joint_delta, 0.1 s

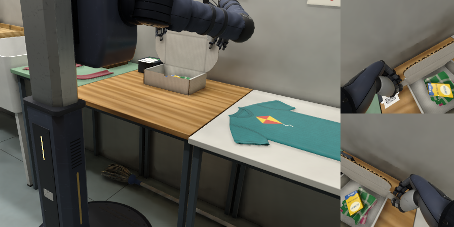R joints 76 29 -63 71 69 -77 41, 668 -136 206, -24 26 -94, 97 5 -23, 6, tips 15 33 124, 21 55 125, 4 54 125, -12 52 122, -28 90 109. L joints 88 33 -84 71 83 -67 42, 670 148 206, -23 -25 -94, -97 5 23, 1, tips 15 -35 125, 21 -51 126, 4 -51 126, -13 -51 122, -28 -52 109. Torso joints 700. Base. Camera -635 -730 445, 79 48 -39, 54 -84 6

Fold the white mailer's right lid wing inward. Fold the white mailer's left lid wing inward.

R499505495522478489568495t500504500i500495500m500500500r500500500l500500500 L509509483525486503574499t504467483i499515491m501509494r501505498l501503500 B500500500
